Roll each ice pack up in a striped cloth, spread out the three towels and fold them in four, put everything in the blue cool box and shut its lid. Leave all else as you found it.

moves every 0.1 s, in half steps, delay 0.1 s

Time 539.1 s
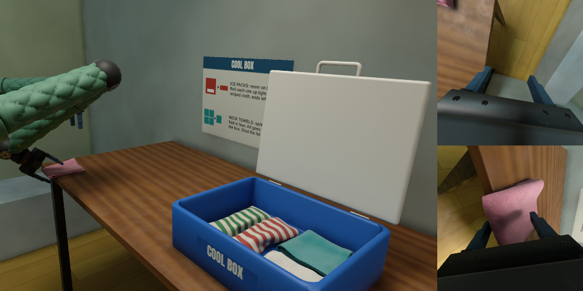C516 R328635585557564552547423543080e397525552 L320601662500600500428500570079e195556658

R496488493
R492480491500500500479
R490478488
R491476489502500499469e492484499
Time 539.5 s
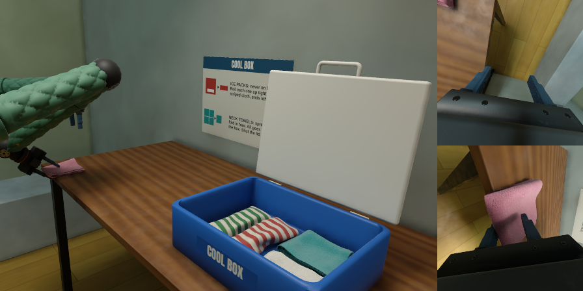C516 R327633584557565551548424543044e397524551 L320601662500600500428500570079e195556658

R490484488e490490504
R492488491502500499478
R493498492
R495504494
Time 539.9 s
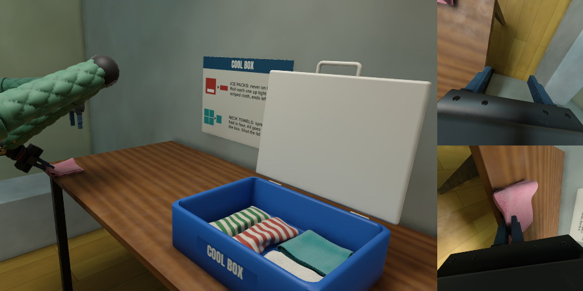C516 R325630582557564552547423543008e395521552 L320601662500600500428500570079e195556658

hold
hold
hold
R500490497498500501500
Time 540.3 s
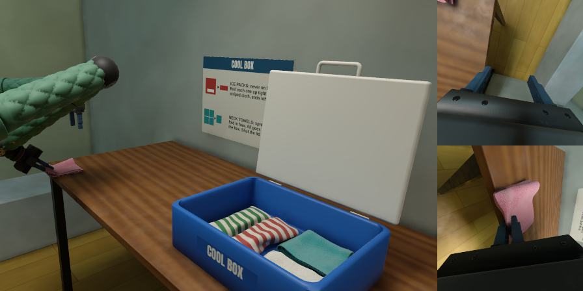C516 R325631582557564552547423543008e394522552 L320601662500600500428500570079e195556658

R502482499497500503500
R506474500495500507500
R508468501494500508500
R510464499494500508500
